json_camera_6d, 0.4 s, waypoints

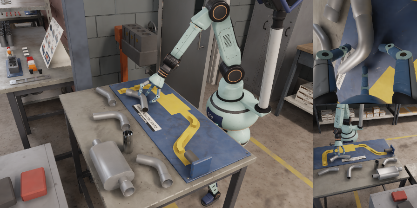R -61 -44 1426, -57 78 24, 73 36 58, 75, tips 0 -45 147, 39 23 147, -40 23 147. Base. Camera 748, 4 -85 -53
{"arm": {"position": [-0.061, -0.044, 1.426], "rotation": [-0.367, -0.511, 0.777, 0.731, 0.358, 0.581], "gripper": 0.075, "thumb": [0.000, -0.045, 0.147], "index": [0.039, 0.023, 0.147], "middle": [-0.040, 0.023, 0.147]}, "base": [0.000, 0.000, 0.000]}

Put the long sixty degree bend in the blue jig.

{"arm": {"position": [-0.071, -0.030, 1.430], "rotation": [-0.368, -0.511, 0.777, 0.730, 0.359, 0.582], "gripper": 0.059, "thumb": [0.000, -0.036, 0.147], "index": [0.033, 0.019, 0.147], "middle": [-0.032, 0.019, 0.146]}, "base": [0.000, 0.000, 0.000]}
